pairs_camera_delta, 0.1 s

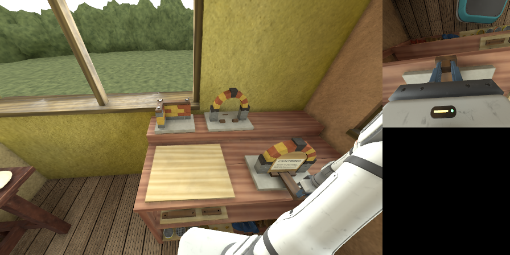R 546 329 661, -1 72 70, -100 1 -2, 22. Base. Head 8 39. Camera 753, 0 -77 -63

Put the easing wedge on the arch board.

position x=-1 y=-4 z=+3 rotation rx=-0.5 ry=+0.4 rz=+0.3 grip=-22 | base forward=+0 left=+0 turn_left=+0.0
